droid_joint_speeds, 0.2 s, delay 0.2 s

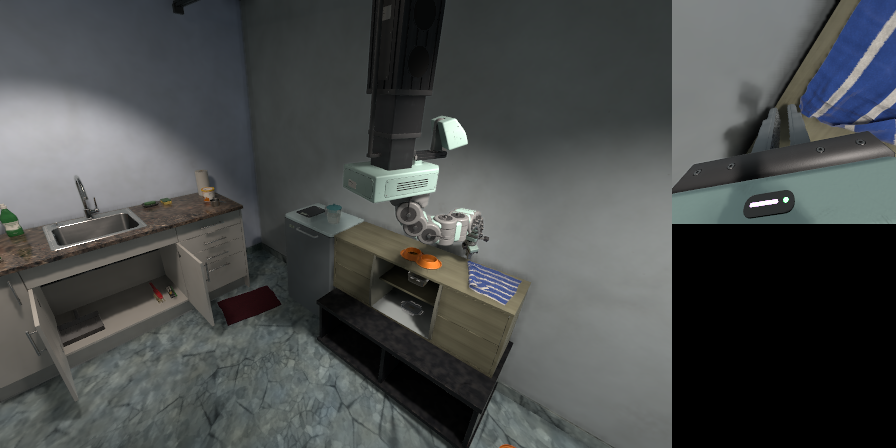R joints 39 31 -32 -7 7 -11 47, 823 139 945, 43 23 -87, -36 -84 -40, 14. Torso joints 376. Base. Camera -685 -799 1848, 46 79 -41, 87 -49 3

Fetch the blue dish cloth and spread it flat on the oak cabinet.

[0.18, -0.03, -0.03, 0.08, -0.02, -0.15, -0.40, 0.93, 0.000, 0.000, 0.000, 0.00]
